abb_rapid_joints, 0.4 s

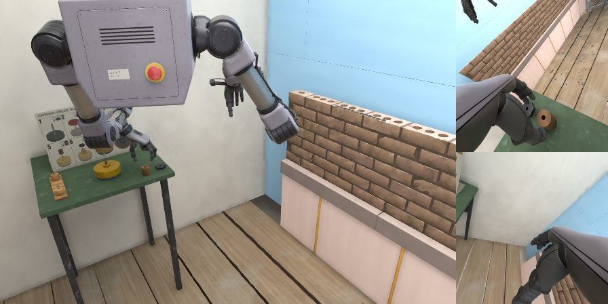R joints 4 31 126 -156 87 -162, 446 -250 1159, 4 -1 -100, 100 -2 4, 96, tips 15 -12 123, 26 105 124, 5 106 125, -16 106 122, -40 102 103. L joints 17 -1 76 36 -92 -88, 468 161 935, -1 0 -100, -1 100 0, 60, tips 15 -10 124, 24 -84 125, 5 -85 125, -11 -40 66, -27 -38 60. Torso joints 679. Base. Camera -888 -205 1607, 90 -2 -44, -4 -100 -4
T_ROB_R: MoveAbsJ [3.9,31.3,126.2,-156.1,87.2,-161.7], vmax, fine, tool0;
T_ROB_R: g_MoveTo 96.0;
T_ROB_R: Set_thumb [15.0,-12.0,123.1];
T_ROB_R: Set_index [25.9,105.4,124.4];
T_ROB_R: Set_middle [5.0,106.3,125.3];
T_ROB_R: Set_ring [-16.1,106.2,121.7];
T_ROB_R: Set_little [-39.7,102.0,103.2];
T_ROB_L: MoveAbsJ [17.3,-1.0,75.7,36.1,-92.3,-87.6], vmax, fine, tool0;
T_ROB_L: g_MoveTo 60.1;
T_ROB_L: Set_thumb [15.2,-9.6,124.2];
T_ROB_L: Set_index [23.9,-84.4,125.4];
T_ROB_L: Set_middle [5.0,-84.8,125.2];
T_ROB_L: Set_ring [-11.3,-39.8,65.7];
T_ROB_L: Set_little [-27.1,-37.9,59.5];
Set_torso [679.4];
Set_base [0.0,0.0,0.0];

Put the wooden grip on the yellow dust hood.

T_ROB_R: MoveAbsJ [3.9,31.4,126.1,-156.0,87.1,-161.6], vmax, fine, tool0;
T_ROB_L: MoveAbsJ [17.6,-1.2,74.2,35.9,-91.7,-89.0], vmax, fine, tool0;
T_ROB_L: g_MoveTo 59.4;
T_ROB_L: Set_thumb [15.2,-11.0,124.2];
T_ROB_L: Set_index [23.8,-83.0,125.4];
T_ROB_L: Set_middle [5.0,-84.3,125.1];
T_ROB_L: Set_ring [-11.5,-40.5,65.5];
T_ROB_L: Set_little [-27.4,-37.8,59.0];
